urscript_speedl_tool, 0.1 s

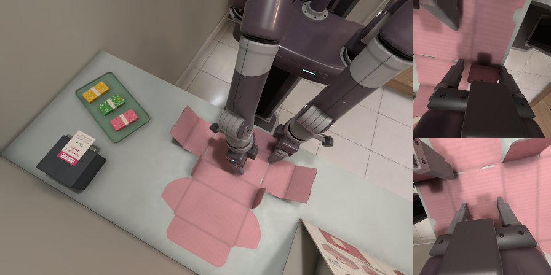R 161 620 161, 30 94 -16, -46 0 -89, 66. L 279 616 208, 0 100 0, 46 0 89, 80. Base. Camera 1488, 6 93 36, 100 -7 0

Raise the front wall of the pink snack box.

speedl(in_tool([0.000, -0.004, -0.002, 0.00, 0.00, 0.00]), a=5) # right
rq_move(76) # right
speedl(in_tool([-0.002, -0.006, -0.002, 0.00, 0.00, 0.00]), a=5) # left
rq_move(39) # left
set_base([0.000, 0.000, 0.00])
